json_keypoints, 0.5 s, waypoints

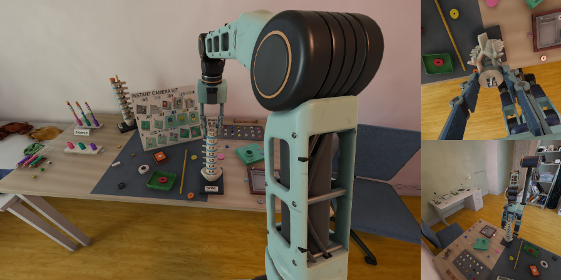R 525 117 334, -1 0 -100, -3 -100 0, 43. Base. Camera 6 133 702, 77 -2 -63, -2 -100 0
{"arm": {"points": [525.9, 117.2, 454.2, 525.7, 148.2, 334.1, 523.8, 85.5, 334.3]}, "base": [0.0, 0.0, 0.000]}

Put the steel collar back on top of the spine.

{"arm": {"points": [525.9, 117.2, 468.2, 525.8, 154.1, 348.1, 523.6, 79.7, 348.3]}, "base": [0.6, 0.3, 0.000]}
